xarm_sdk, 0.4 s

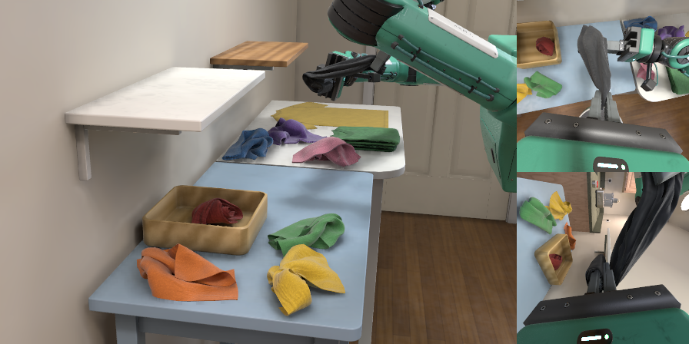R 527 -44 1084, 24 97 -3, -22 8 97, 4. L 398 -40 1132, 47 -16 -86, -34 -94 -1, 7. Base. Camera 376 1408 1328, 19 -93 -31, -98 -21 1
right.set_servo_cartesian([527.1, -44.5, 1083.9, 91.6, 13.3, 166.7])
right.set_gripper_position(30)
left.set_servo_cartesian([397.7, -39.9, 1132.4, -179.6, -30.2, -19.9])
left.set_gripper_position(56)
base.move(0.0, 0.0, 0.0)

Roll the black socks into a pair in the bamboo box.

right.set_servo_cartesian([523.5, -43.5, 1085.6, 90.5, 0.6, 167.2])
right.set_gripper_position(1)
left.set_servo_cartesian([398.9, -39.6, 1132.7, -179.8, -29.9, -19.8])
left.set_gripper_position(50)
